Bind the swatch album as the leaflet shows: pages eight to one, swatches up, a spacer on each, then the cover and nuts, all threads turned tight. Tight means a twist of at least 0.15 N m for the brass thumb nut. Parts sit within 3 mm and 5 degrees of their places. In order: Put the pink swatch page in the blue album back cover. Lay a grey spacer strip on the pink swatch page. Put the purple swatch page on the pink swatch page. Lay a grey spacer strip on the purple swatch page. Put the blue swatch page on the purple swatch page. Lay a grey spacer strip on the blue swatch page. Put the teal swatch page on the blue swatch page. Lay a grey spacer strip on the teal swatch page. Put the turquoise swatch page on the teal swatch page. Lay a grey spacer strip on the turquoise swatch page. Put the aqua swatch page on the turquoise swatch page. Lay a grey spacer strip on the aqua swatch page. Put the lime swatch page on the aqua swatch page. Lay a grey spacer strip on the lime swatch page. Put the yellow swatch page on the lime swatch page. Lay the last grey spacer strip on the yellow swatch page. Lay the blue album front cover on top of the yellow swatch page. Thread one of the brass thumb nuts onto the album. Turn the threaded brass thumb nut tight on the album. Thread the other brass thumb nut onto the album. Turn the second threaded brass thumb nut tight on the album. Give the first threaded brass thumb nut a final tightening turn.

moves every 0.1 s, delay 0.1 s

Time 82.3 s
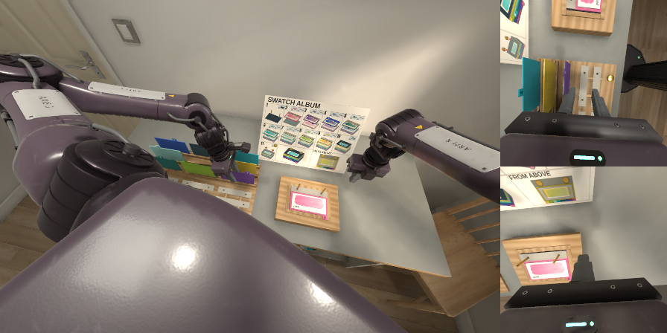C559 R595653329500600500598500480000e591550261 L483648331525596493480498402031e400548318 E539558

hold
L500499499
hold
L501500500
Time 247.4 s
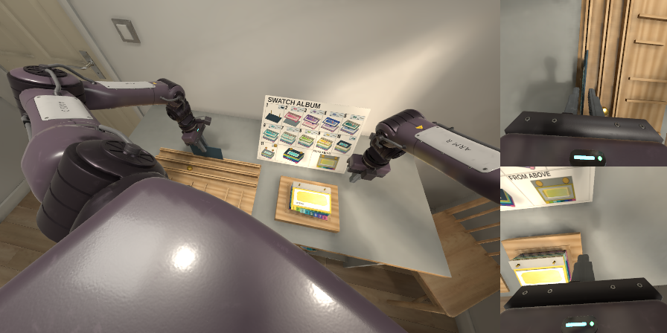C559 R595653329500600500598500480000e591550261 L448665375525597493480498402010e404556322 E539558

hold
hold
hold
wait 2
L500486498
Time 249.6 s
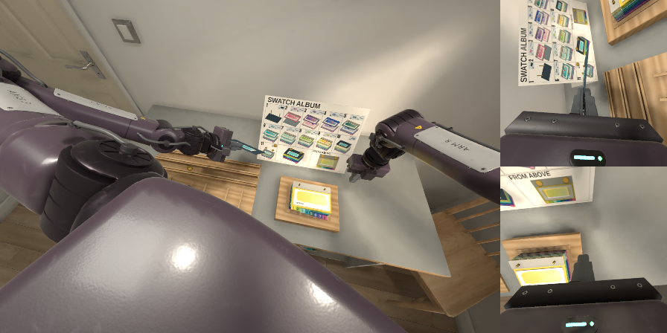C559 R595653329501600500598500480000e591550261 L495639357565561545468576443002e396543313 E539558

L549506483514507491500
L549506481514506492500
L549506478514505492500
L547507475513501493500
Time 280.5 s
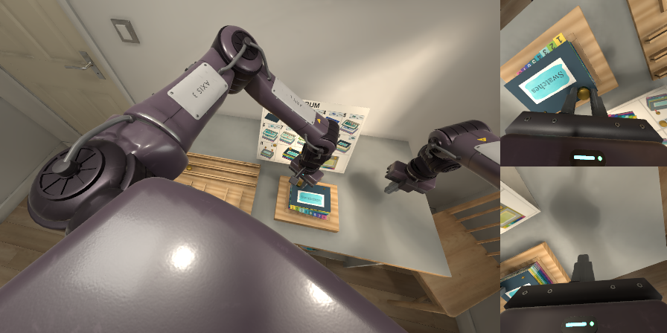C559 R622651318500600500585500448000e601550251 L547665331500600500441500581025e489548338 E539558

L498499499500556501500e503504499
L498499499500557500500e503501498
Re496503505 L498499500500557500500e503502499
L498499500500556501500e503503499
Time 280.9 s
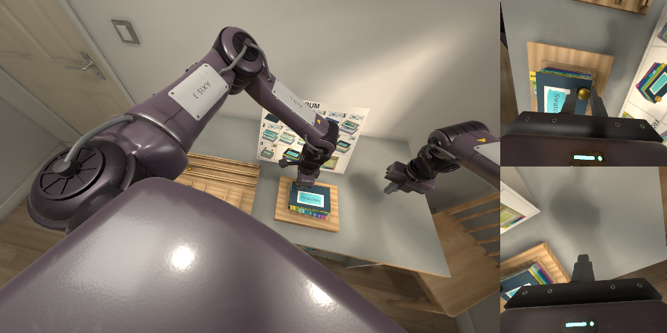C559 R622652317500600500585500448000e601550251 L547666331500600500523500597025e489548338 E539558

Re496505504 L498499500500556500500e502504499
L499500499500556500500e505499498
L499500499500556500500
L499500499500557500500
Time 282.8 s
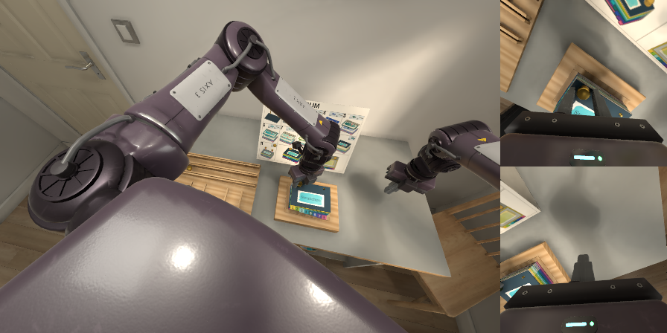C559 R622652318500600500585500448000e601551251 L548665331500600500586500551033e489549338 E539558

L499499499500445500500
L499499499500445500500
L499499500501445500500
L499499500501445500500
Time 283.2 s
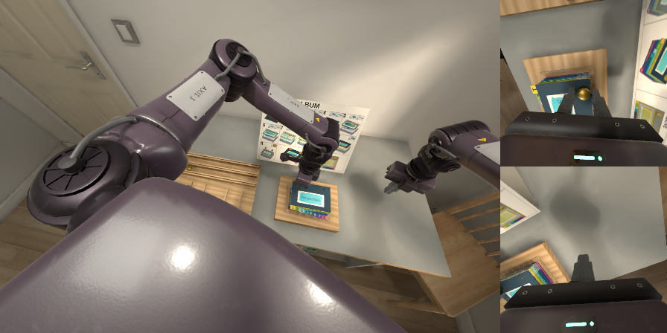C559 R622652318500600500585500448000e601551251 L548665331500600500520500598033e485556340 E539558

L499499499500445500500
L499499498500445499500
L499500499501445500500
L499500499500446500500
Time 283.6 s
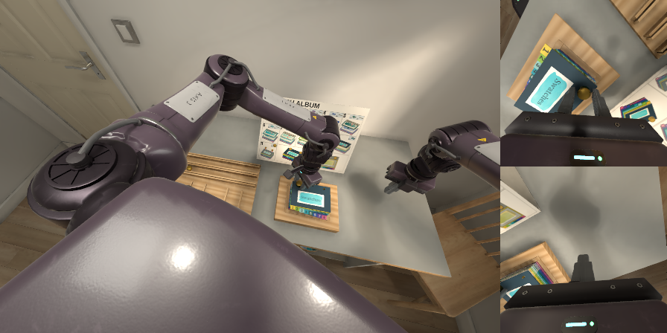C559 R622652318500600500585500448000e601551251 L548665331500600500449500586033e482561340 E539558

L499499499500445500500e498511498
L499499500500445500500
L499499499501445500500
L499499499501445500500
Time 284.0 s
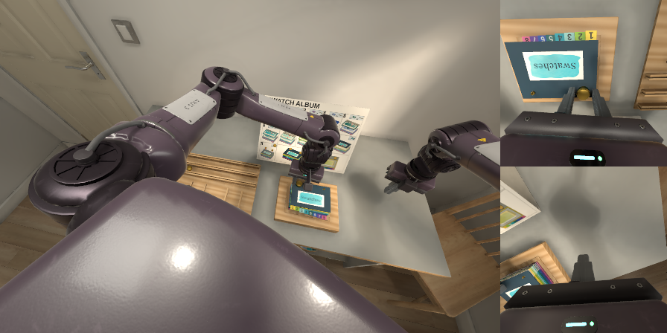C559 R622652318500600500585500448000e601551251 L548665331500600500401500510033e479569339 E539558

L500499499500445500500e501506498
L499499499500445500500e502502499
L500499499500445500500e503500499
L499499499500445500500e502501499
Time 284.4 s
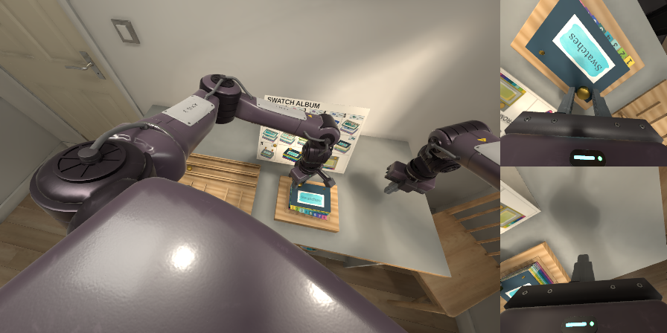C559 R622651318500600500585500448000e601550251 L548665331500600500426500433033e479570339 E539558

L499499499501445500500e503500499
L499499499500445500500e502501499
L500499499500445499500e504499499
L499499499500445500500e502500499
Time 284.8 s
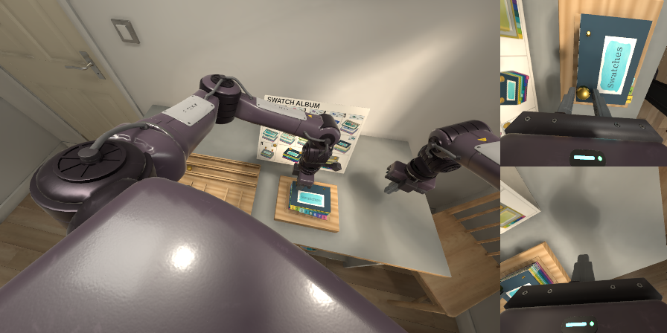C559 R622651318500600500585500448000e601550251 L548665331500600500501500400033e479570339 E539558

L499499499500445500500e503499499
L499499499500445500500
L500499499500447500467e500506498
L499500499500460500500
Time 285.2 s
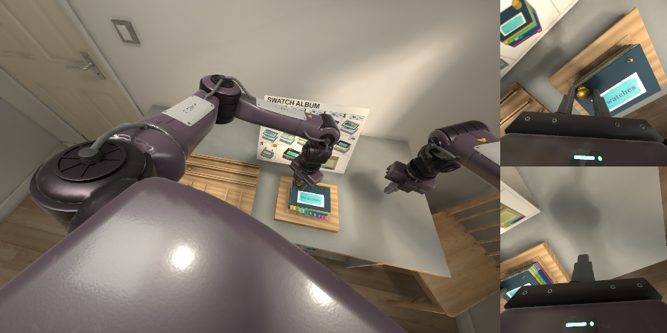C559 R622652318500600500585500448000e601551251 L548665331500600500574500433033e478572339 E539558

L499499499500476500500
L499499499500489500500
hold
hold
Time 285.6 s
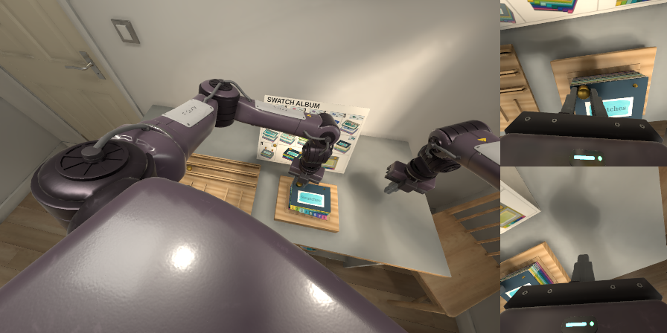C559 R622652318500600500585500448000e601551251 L548665331500600500592500460024e478573338 E539558

hold
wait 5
L499499498500523500500
L499500498500547500500
L499500498500556500500
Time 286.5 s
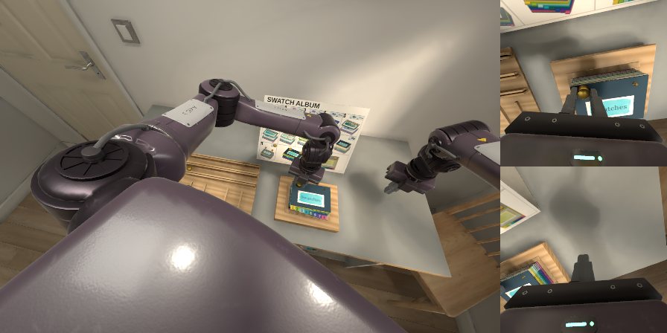C559 R622652318500600500585500448000e601551251 L548665331500600500579500439024e479571339 E539558

L499500498500556500500e506485502
L499500498500557500500
L499500498500557500500
L499500498500556500500
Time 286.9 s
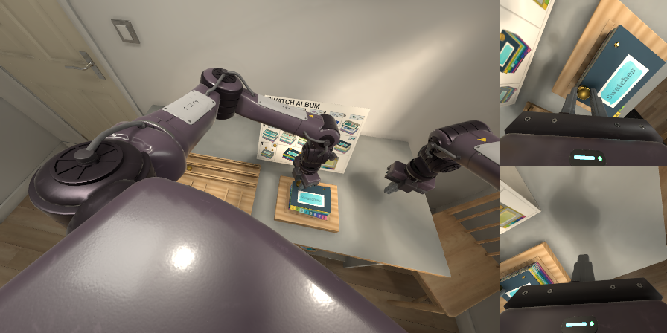C559 R622652318500600500585500448000e601551251 L548665331500600500506500400024e480565340 E539558

L499500498500556501500e510486499
L499500498500557501500
L499500498500557500500
L499500498500556500500
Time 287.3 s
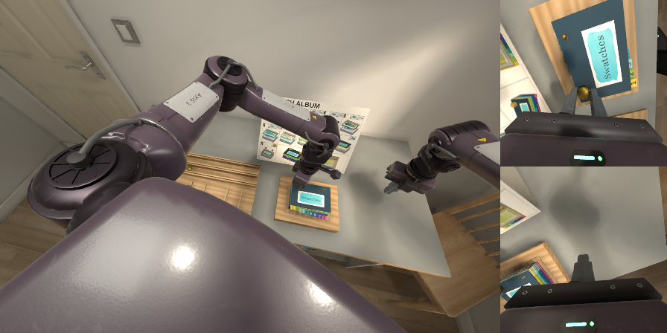C559 R622652318500600500585500448000e601551251 L548665331500600500428500430024e483559340 E539558

L499500498500556500500e513484497
L499500497500557500500
L499500498500557500500
L499500498500556500500
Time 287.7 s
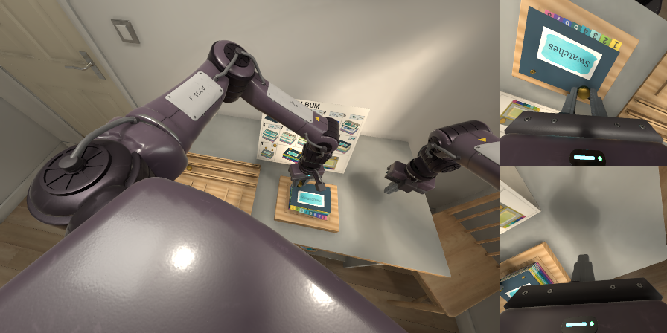C559 R622652318500600500585500448000e601551251 L548665331500600501400500509024e487552339 E539558

L499500498500556500500
L499500498500557501500e510493496
L499500498500557501500e506500498
L499500498500556500500e501504500
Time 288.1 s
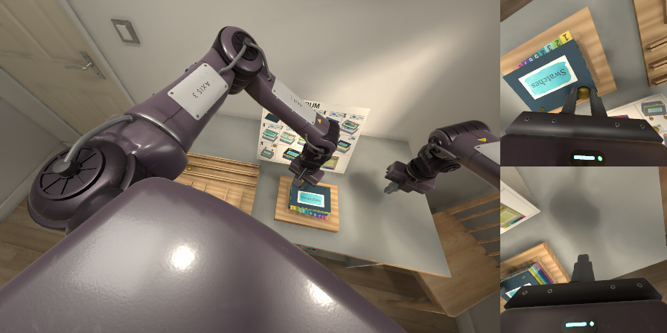C559 R622652318500600500585500448000e601551251 L548665331500600501433500574024e490548338 E539558

L499500498500556500500e502502500
L499500498500556500500e503500499
L499500498500557501500e504502499
L499500498500557501500e504502499
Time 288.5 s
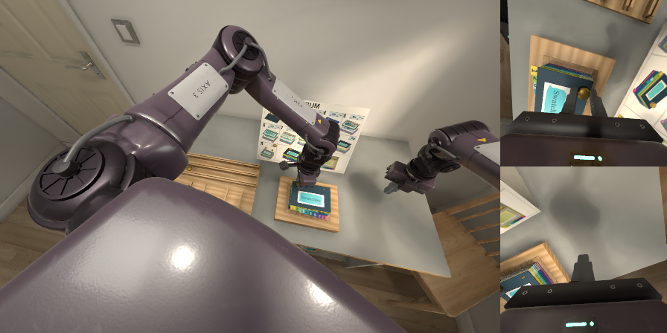C559 R622651317500600500585500448000e601550251 L548665331500600501512499599024e490548338 E539558

Re495503504 L499500498499556500500e502503499
L499500498499556500500e502502500
L499500498500556501500
L499500498500557501500
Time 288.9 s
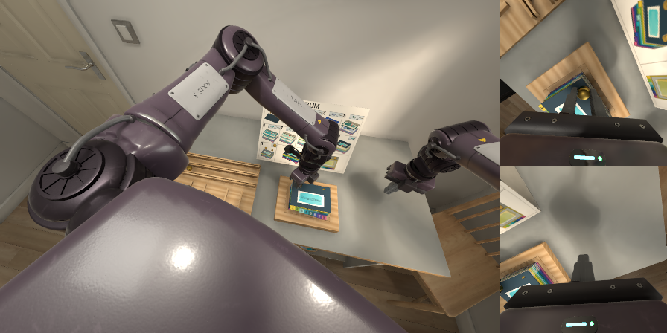C559 R622652317500600500585500448000e601551251 L548665331500600501588499547024e491547337 E539558

L499500498500553501510
L499500498499533501500
hold
L499500498500501500500
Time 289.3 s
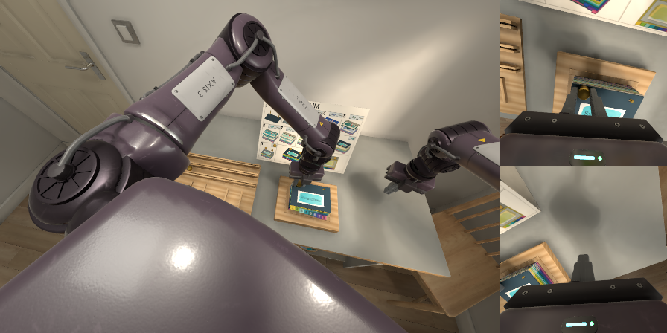C559 R622652318500600500585500448000e601551251 L548665331500600500599500487024e494543336 E539558

hold
L499499499
hold
L499499500500500500500
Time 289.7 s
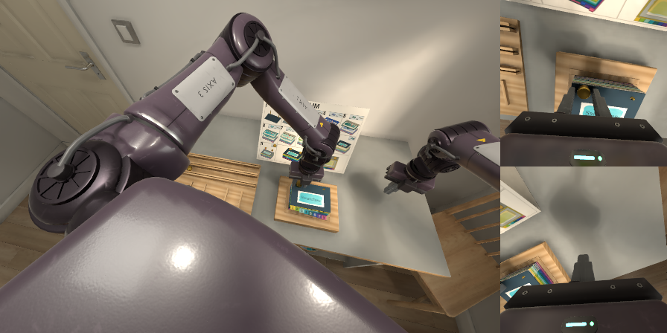C559 R622652318500600500585500448000e601551251 L548666331500600500599500487034e494543336 E539558

hold
hold
hold
L499499499500477500500
L499499499500453500500
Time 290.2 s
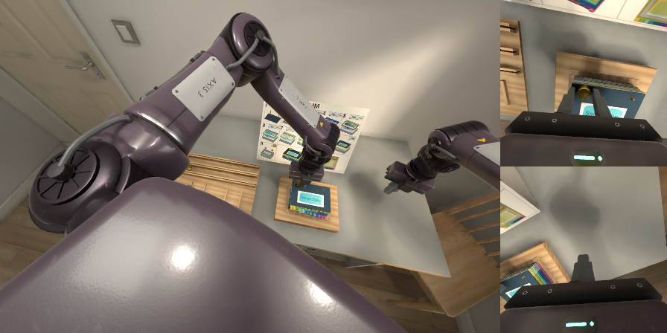C559 R622652318500600500585500448000e601551251 L547665331500600500600500491034e493544336 E539558

L499500499500445500500
L499500499500445500500
L499499500500445500500
L499499500501445500500
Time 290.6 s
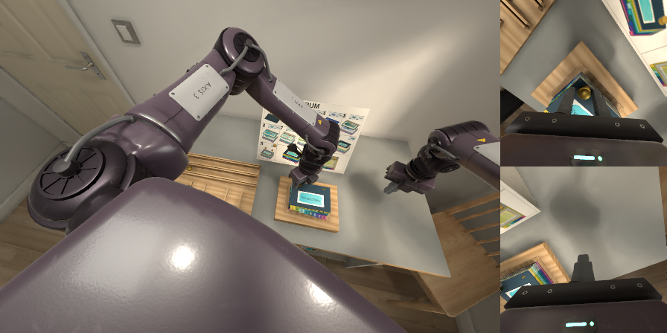C559 R622652318500600500585500448000e601551251 L548666331500600500580500559034e489550338 E539558

L499499499501445500500
L499499499500445499500
L500500499500445499500
L499500499501445500500
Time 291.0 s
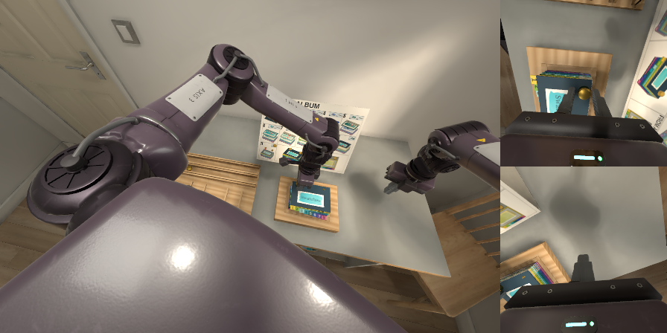C559 R622652318500600500585500448000e601551251 L547665331500600500510500600034e484557340 E539558

L499499499500445500500
L499499499500445500500
L499500499500445500500
L499500499500446500500
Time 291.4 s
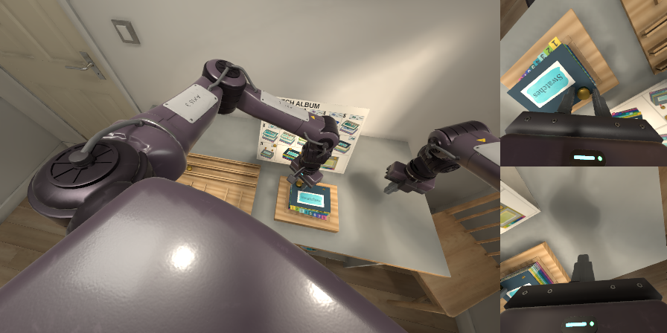C559 R622652318500600500585500448000e601551251 L548665331500600500432500574034e481564340 E539558

L499499499501446500500e499511498
L500499499501445500500
L500499499500445500500
L499499499500445500500e501505498
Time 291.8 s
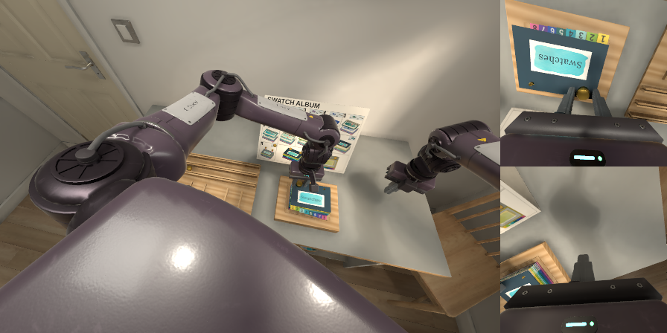C559 R622651318500600500585500448000e601551251 L548665331500600501400500500034e479569339 E539558

L499500499500445500500
L500499499500445500500e502500499
L499500499500445500500e503499499
L500499499501445500500e504498499
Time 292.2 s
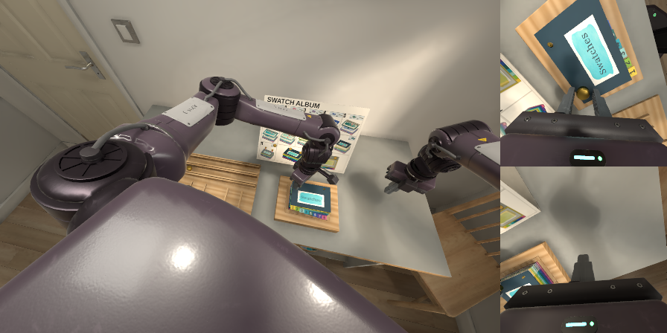C559 R622651318500600500585500448000e601551251 L547665331500600500433500425034e479571339 E539558

L499499499500445500500e502501499
L499499499500445499500e502499500
L499500499500445500500
L499499499500445500500e504500499
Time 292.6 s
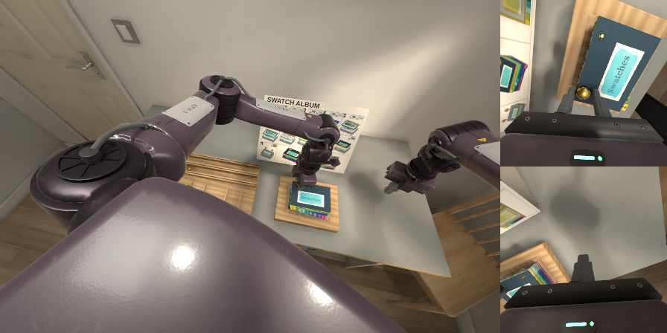C559 R622652318500600500585500448000e601551251 L548665331500600500521500402034e479571339 E539558

L499499499500444500500
L500499500500447500466e500505498
L499500499500461500500
L499499499500476500500
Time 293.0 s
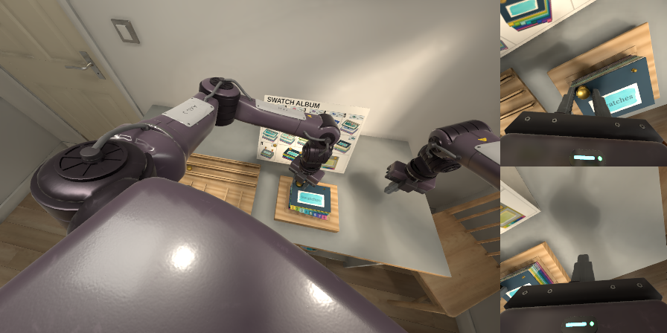C559 R622651318500600500585500448000e601551251 L548665331500600500580500440034e478572339 E539558

L499499499500488500500
hold
L499499499
hold
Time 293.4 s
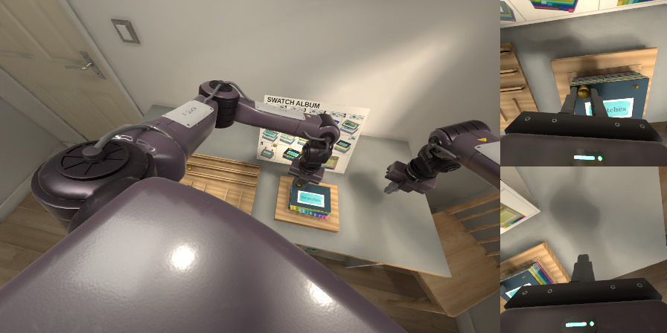C559 R622652318500600500585500448000e601551251 L548665331500600500592500460025e478573338 E539558

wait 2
L499499499500525500500
L499499499500550500500
L499499499500558500500e507487502
L499499499500558500500
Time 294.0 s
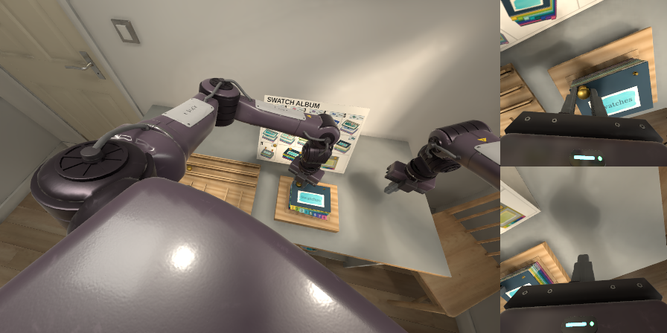C559 R622651318500600500585500448000e601551251 L548665331500600500563500423025e479570339 E539558

L500499498500559500500
L500499498500559500500e509487500
L499499498500559500500
L499499498500559500500e509484500
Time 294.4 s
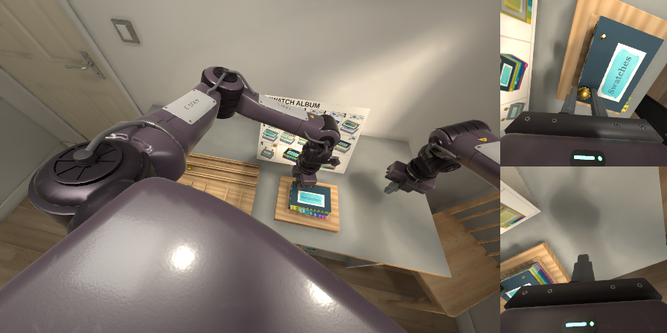C559 R622651318500600500585500448000e601551251 L548665331500600500491500400025e481566340 E539558

L499499498500559500500
L499499498500559500500
L499499498500559500500
L499499497500559500500e513484497
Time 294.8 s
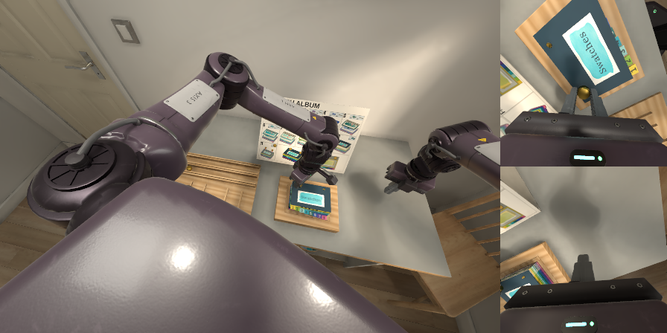C559 R622652317500600500585500448000e601551251 L547665331500600500417500444025e483559340 E539558

L499499497500559501500
L499499497500559501500
L499499497500559500500e513484495
L498499497500557500500
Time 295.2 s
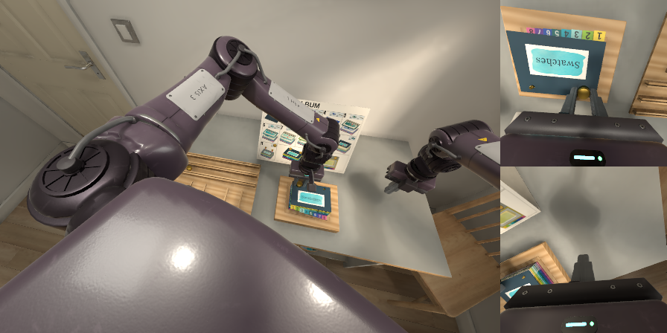C559 R622651317500600500585500448000e601550251 L548665331500600500408500540025e488549338 E539558

L498499497500543501500e509494496
L499499499500528501500
L500499499500522500500e503501499
L500499499500520499500
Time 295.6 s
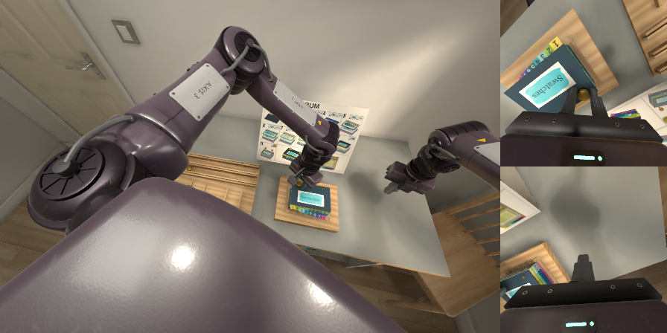C559 R622652318500600500585500448000e601551251 L547666331499600500445499584025e491548338 E539558

L500499499500519500500e500506500
L500499499500522500500
L500499498500537500500e503501499
R499499498 L499499499500494500500e499507501
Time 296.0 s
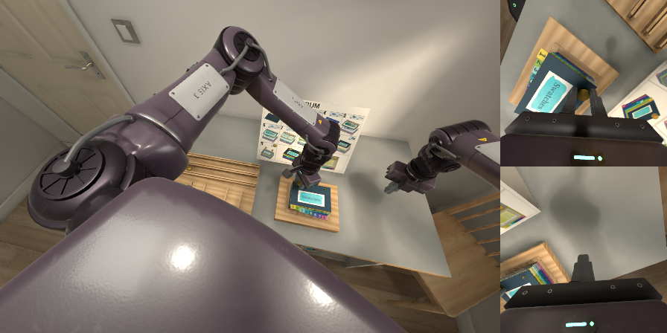C559 R622652318500600500585500448000e601551251 L547665331500600500469499595024e490548338 E539558

R499498498 Le501503500
hold
hold
hold
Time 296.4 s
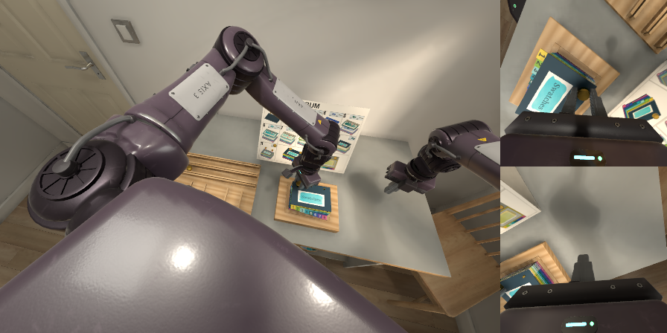C559 R622651318500600500585500448000e601550251 L547665331500600500465500594024e490548338 E539558

L500499500500520500500e503503498
Re496504504 L500499500500542500500e502504499
L500499499500552500500e502503499
L500499499500549500510e502503500
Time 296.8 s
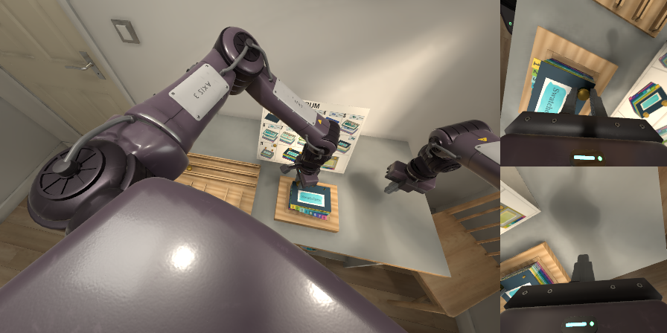C559 R622651318500600500585500448000e601551251 L547665331499600500494500600024e490548338 E539558

L500499498500531500500
hold
L499499498500503500500
hold
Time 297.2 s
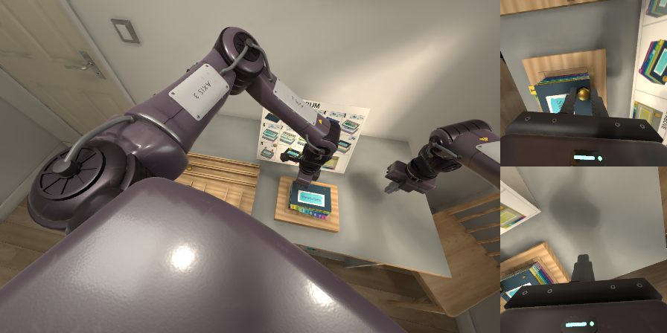C559 R622651318500600500585500448000e601550251 L548665331500600501540500592034e490548338 E539558

hold
hold
hold
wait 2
L498488499500499500503
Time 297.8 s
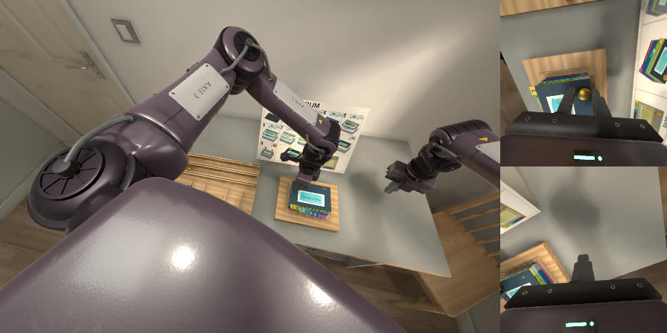C559 R622651318500600500585500448000e601550251 L548665331499600501540500591034e490548338 E539558

L495479500500495500500
L483484504500481499500
L469494506500466499500
L462499508500457500500
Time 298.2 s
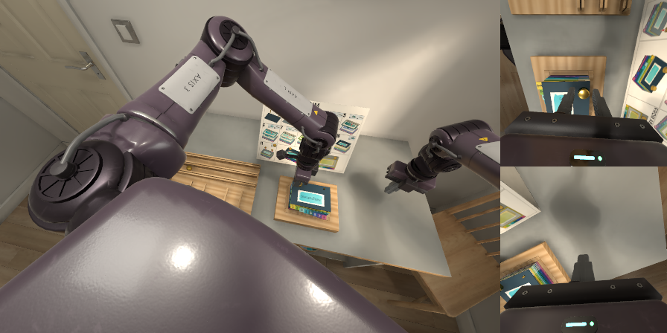C558 R622651318500600500585500448000e601550251 L542659332500600501521499598034e484545340 E539558

L460501510500454500500
L459501510500453500500
L459500509500453500500
L460500508500453500500
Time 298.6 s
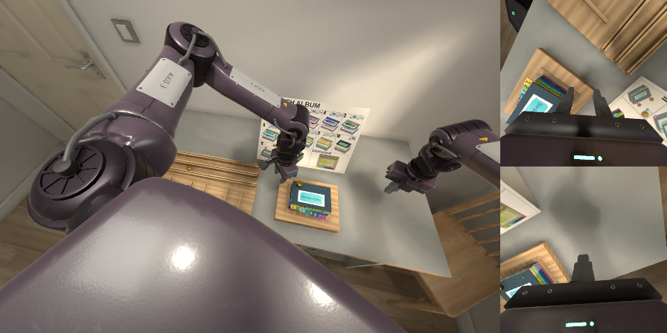C559 R622651318500600500585500448000e601550251 L523659337500600500445500584037e461550345 E539558

L460501508500453500500e461504500
L460500509500453500500
L460500509500453500500
L460500508500453500500
